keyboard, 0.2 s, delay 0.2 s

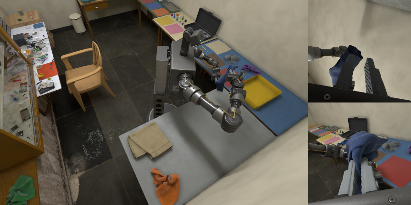R 628 835 880, 16 17 97, 99 0 -17, 7. L 662 1138 1027, -18 -7 -98, 98 4 -19, 19. Base. Camera 2038, 1 83 56, 100 -1 0

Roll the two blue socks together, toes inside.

R> x2
